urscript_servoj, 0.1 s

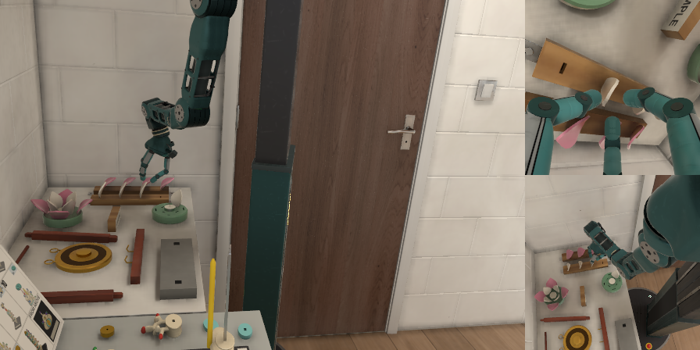R joints 45 10 78 -13 -103 -67, 340 -215 100, 32 24 -92, 89 26 38, 29, tips 0 -23 152, 20 11 153, -20 11 153. Torso joints 835. Base. Camera -198 1366 699, 8 -94 -33, -99 -11 7
servoj([0.7923, 0.1775, 1.3678, -0.2268, -1.7928, -1.1745])
rq_move(206)
set_thumb([0.000, -0.023, 0.152])
set_index([0.020, 0.011, 0.153])
set_middle([-0.020, 0.011, 0.153])
set_torso([0.835])
set_base([0.000, 0.000, 0.0000])

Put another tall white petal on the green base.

servoj([0.7923, 0.1771, 1.3643, -0.2267, -1.7868, -1.1745])
set_index([0.020, 0.012, 0.152])
set_middle([-0.019, 0.011, 0.153])
